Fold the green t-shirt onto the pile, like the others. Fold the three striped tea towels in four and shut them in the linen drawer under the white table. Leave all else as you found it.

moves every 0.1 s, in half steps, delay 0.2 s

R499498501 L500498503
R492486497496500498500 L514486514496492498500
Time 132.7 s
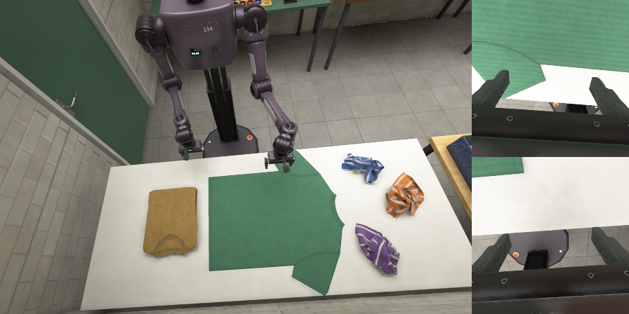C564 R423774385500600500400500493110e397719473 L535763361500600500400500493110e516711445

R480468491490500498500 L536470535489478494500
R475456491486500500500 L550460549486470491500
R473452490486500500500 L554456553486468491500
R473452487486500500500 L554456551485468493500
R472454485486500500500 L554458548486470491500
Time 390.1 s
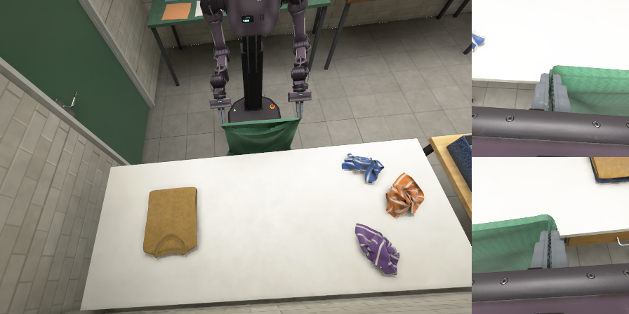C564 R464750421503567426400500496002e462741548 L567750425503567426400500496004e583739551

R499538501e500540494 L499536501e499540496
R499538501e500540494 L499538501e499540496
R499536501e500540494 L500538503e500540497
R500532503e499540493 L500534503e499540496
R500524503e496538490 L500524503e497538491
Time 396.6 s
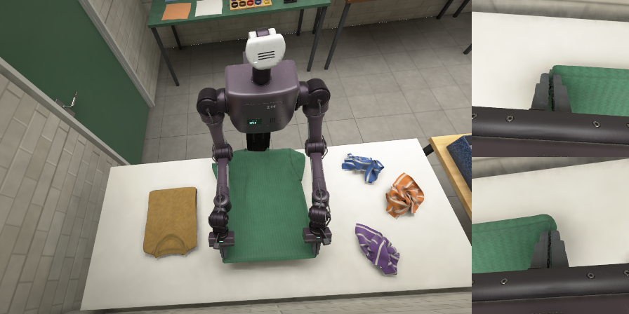C564 R465783256501579439400499497002e465756381 L569783259502579439400500497004e582755383

R499546476511500500500 L502546476511500500500
R499546476510500502500 L502546476511500500500
R499544476511500500500 L502544476511500500500
R500542480511500500500 L502540479511500500500
R500524489 L500524489
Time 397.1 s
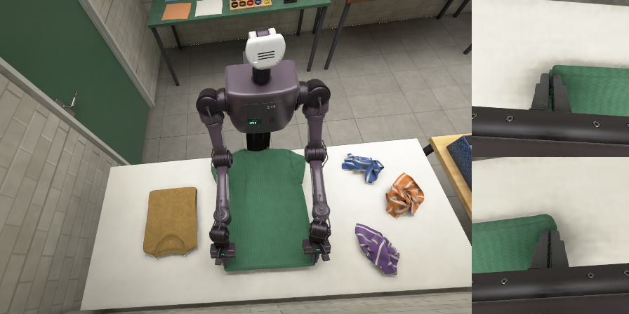C564 R466797248502586450400500496002e465750368 L569797252502586449400500497004e579750371

hold
hold
hold
hold
hold
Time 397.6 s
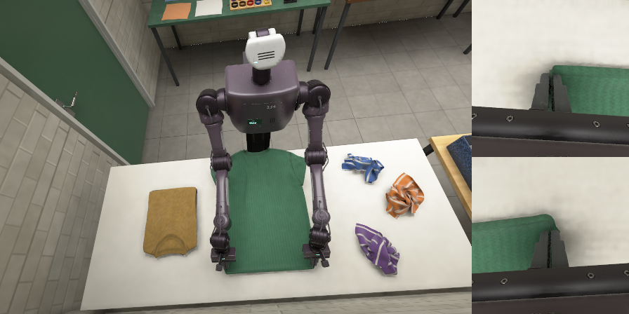C564 R466801246502588453400500496002e464747363 L569801249502588453400500497004e577746366

hold
hold
hold
hold
L494476503500500494500
L489454503502500490500
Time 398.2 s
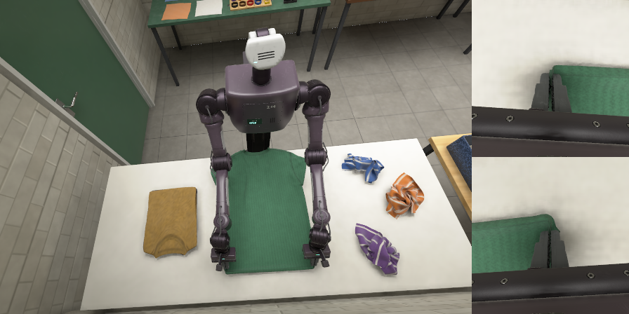C564 R466801246502588453400500496002e465747363 L570801249502588453400500497004e577746366

L477448502502500487500
L467452501502500487500
L458460499502500487500
L449468499499500487500
L443478502499500487500
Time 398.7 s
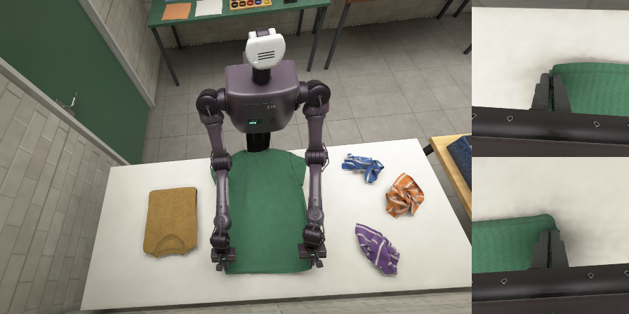C564 R466801246502588453400500496002e465747363 L564790249510588454401510497004e577745364

L442484500502500487500
L439496500502500487500
L439506500500500489500
L443516502499500487500
L448522500499500487500
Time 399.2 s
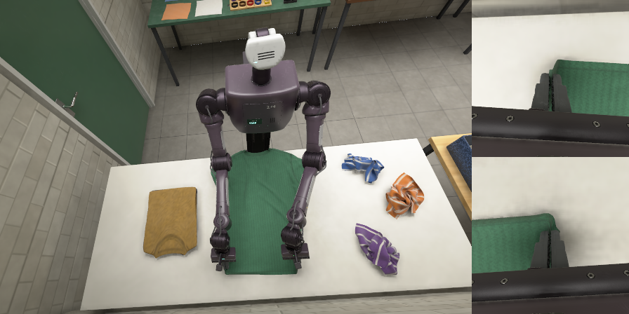C564 R466801246502588453400500496002e465747363 L549787249520587454402521497004e573740358

R500498503 L456532500500500489500
L463540502500500489500
L476546504500502489500
L487542504500500489516
L496524504
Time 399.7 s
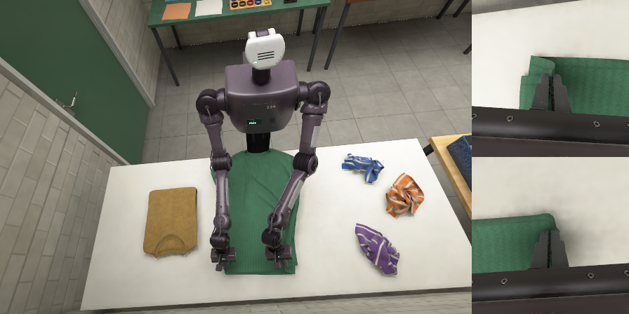C564 R465802246502588453400500496002e465747363 L535796248531583454406533497004e562733352

hold
hold
hold
hold
L500492506
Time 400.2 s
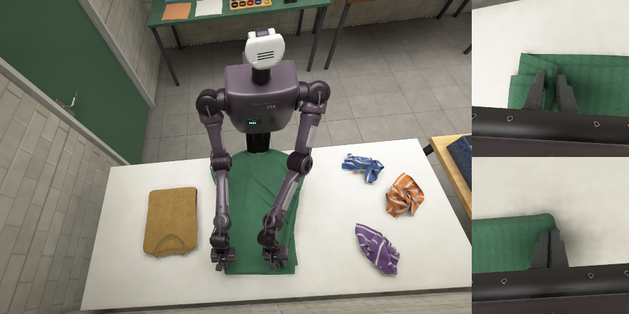C564 R465802246502588453400500496002e464747363 L533801248534582455407537497016e555729350

L491466508500500503500
L488440514498500507504
L516444526500500511500
L550464538501500516503
L567472541502500517500
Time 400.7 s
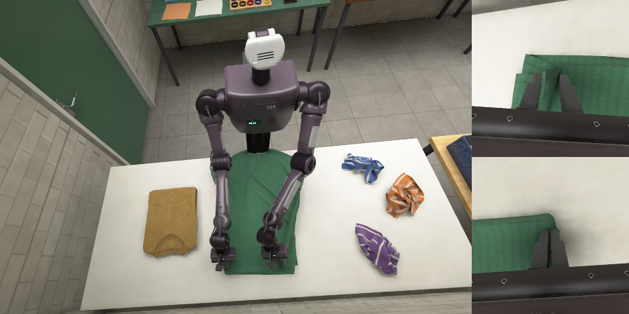C564 R465802246502588453400500496002e464747363 L532793250531583454406533497024e559733352

L567470541502500517504
L566470540502498517500
L563472540502498517503
L563472540501500516500
R500494503 L560474539501500516500
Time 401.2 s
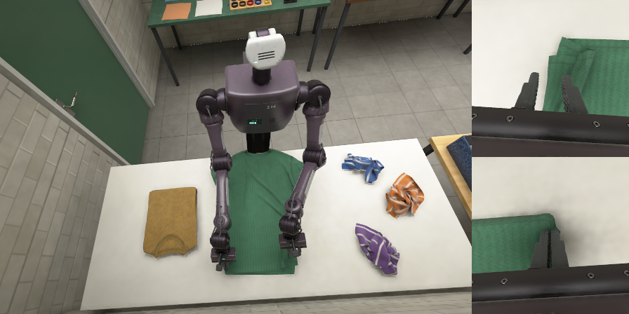C564 R466802246502588453400500496002e465747363 L549784261517588456402517497034e576746366

R506474503500500506500 L549484539501498510500
R511456503500502511500 L533494540501498504500
R521450502501502513500 L526498539501500501500
R530454502501500513500 L523500536501500501500
R520472503 L515500522
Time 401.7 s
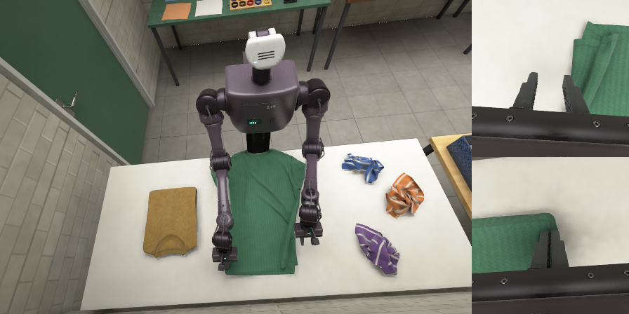C564 R467797246498588453400496497002e464747363 L561780270508590457400507497034e577754379

R506490503
hold
hold
hold
hold
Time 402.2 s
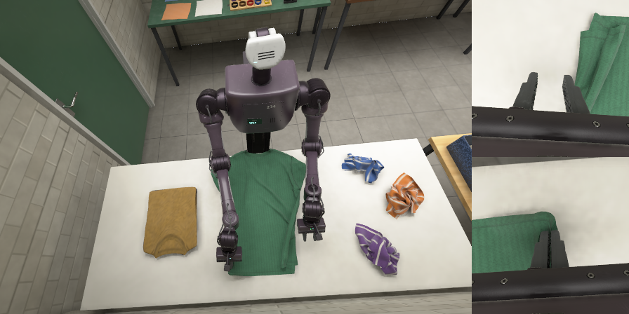C564 R471790246493588453401490497002e463746361 L565780275507590457400507497034e578756384

hold
R500498503
R500498503
hold
L500498503
hold
R511490503498500504500 L505498511
R534478504500500508500 L515498527500500503500
R551472504500500511500 L525498537501500504500
R561478506498500513500 L526500539
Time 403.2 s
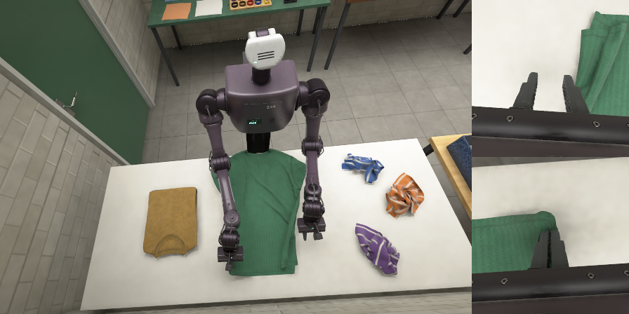C564 R473789246491588453401489497002e463746362 L565780276507590458400507497034e578756385

R562490504498500513500 L526500539501500501500
R562502504500500511500 L526498539500500503500
R559512504501500513500 L523498539501500504500
R554520504500500511500 L523500539
R548528504498500513500 L525500537501500501500
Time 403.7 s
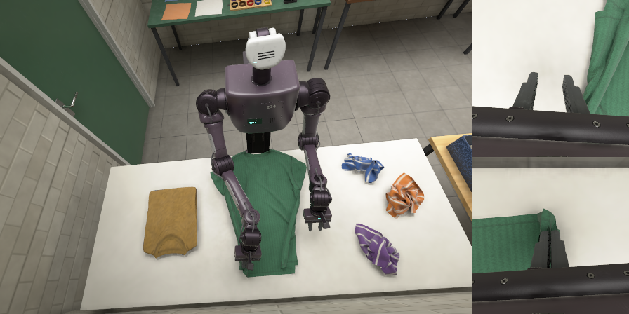C564 R490787247481586453403477497002e467742357 L573780287504591458400503497034e575759395

R541536505498500513500 L523498539501500501500
R530542505500500511500 L525498540501500501500
R520548503500500511500 L523498539501500504500
R511538503500498508518 L518498530
hold
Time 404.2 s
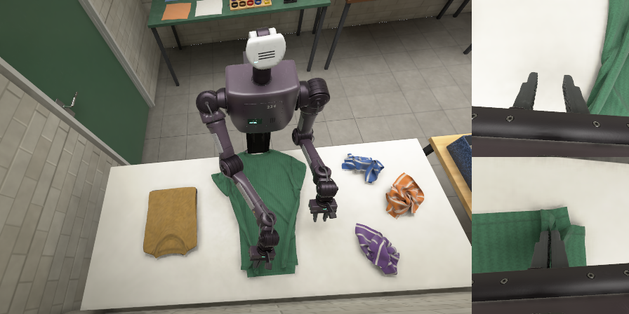C564 R501796247471583453406466497002e477734352 L579780296502591459400501497034e569761404

R497500506500500500500
R496498504 L499498501
hold
hold
R503480506499500499500
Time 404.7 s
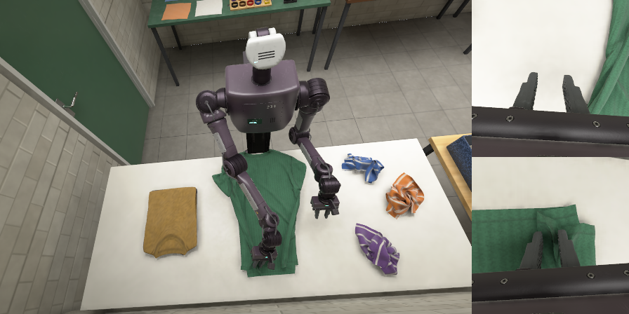C564 R502801247468582453407462497020e482730350 L582780300501592460400500497034e566761406

R511450512500500494500
R498440524502500490503 L497498503
R467454537500500486500
R441470545502502484507
R434472547503502483500
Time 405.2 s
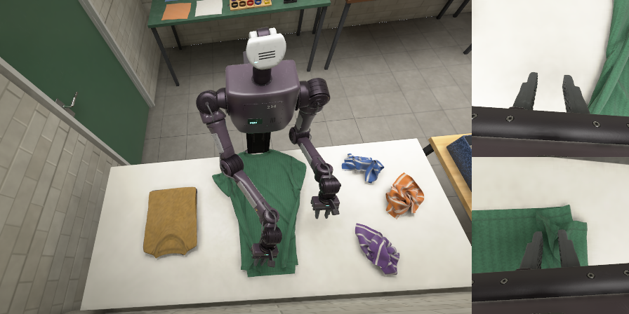C564 R503792250473584453405468497020e478735353 L582780300501592460400500497034e566761406

R437472547503500483503
R438472548503500483500
R440470547503502483504
R440470547505502485500
R440478550505500487500
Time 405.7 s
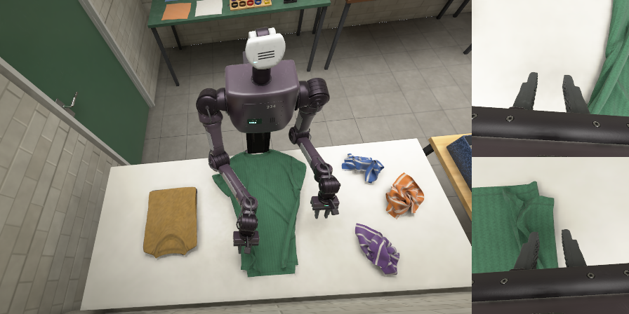C564 R488785262486588455402483496030e461750367 L581780300501592460400500497034e566761406

R441490557503500492500
R444498562503502494500
R446500563503502494500
R446502560502500496500
R446502560502500496500
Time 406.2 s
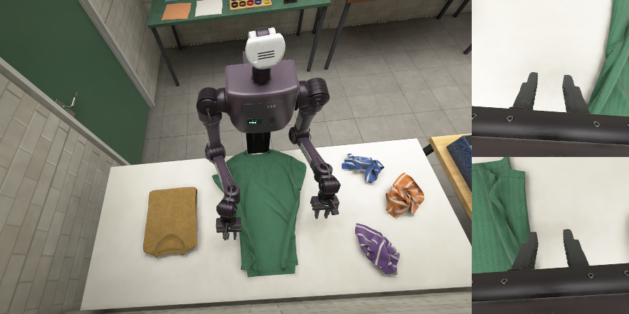C564 R471780278496590458400494497034e454757382 L581780300501592460400500497034e566761406

R448500561503500494500
R448500561503500494500
R459500547503502497500
R481500524
hold
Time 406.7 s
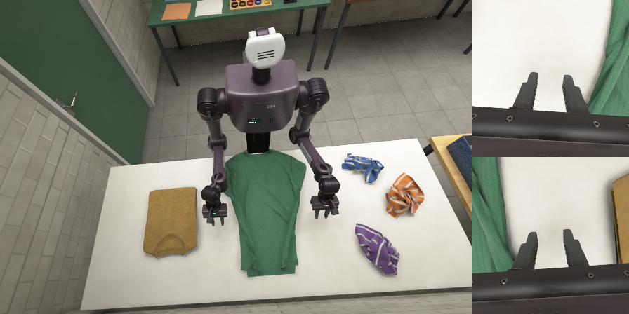C564 R456780295501591459400500497034e457760399 L581780300501592460400500497034e566761406

hold
hold
hold
B499500500
B492500500
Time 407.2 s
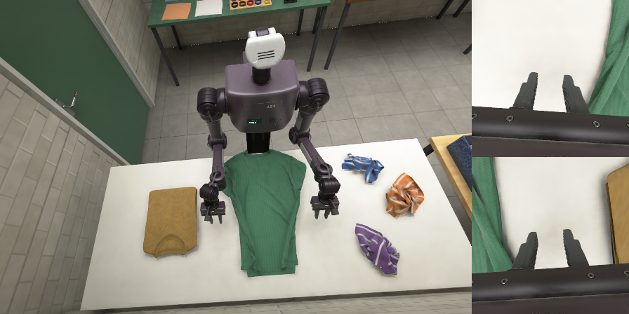C564 R455780296501592460400500497034e456761401 L581780300501592460400500497034e566761406

B480500500
B466500500
B454500499
B446500499
B442500499
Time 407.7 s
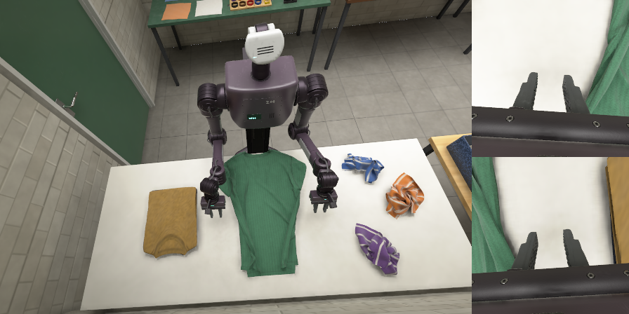C564 R455781306501592460400500497034e456761410 L581781310501592460400500497034e565761415

B442500500
B446500500
B453500499
B463500499
B476500500
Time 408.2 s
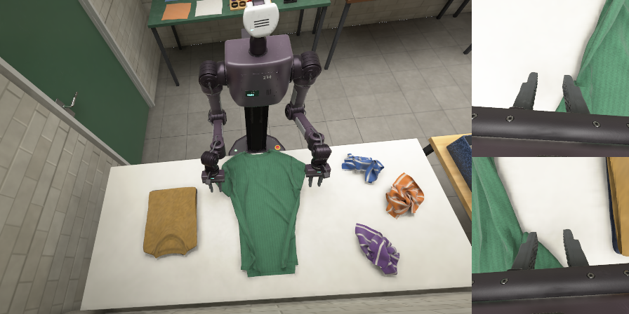C564 R453780339501591460400500498034e455761441 L580780342501591460400500497034e565761445

R500500497 B490500500
hold
hold
hold
hold
